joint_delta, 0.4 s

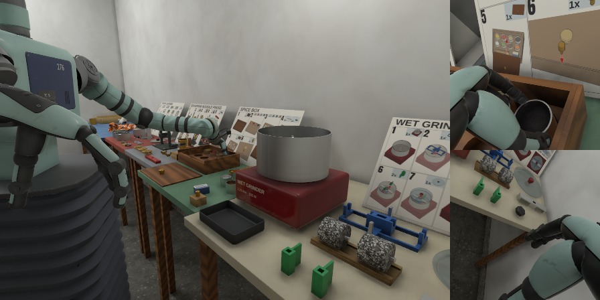R joints 31 140 -58 138 84 -14 45, 310 -428 261, 0 0 -100, 100 0 0, 81, tips 13 -10 103, 18 89 104, 3 90 105. L joints 33 47 -29 75 39 -89 139, 567 455 48, 37 -6 -93, -15 -99 0, 25, tips 13 -13 104, 13 -63 105, 6 -38 52. Torso joints 301. Base. Camera 445 -671 364, 10 97 -24, 99 -10 -2

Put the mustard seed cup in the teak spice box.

R500500501500500499501500 L500498498496496504500487t500495499i500505499m500500500 B500500500
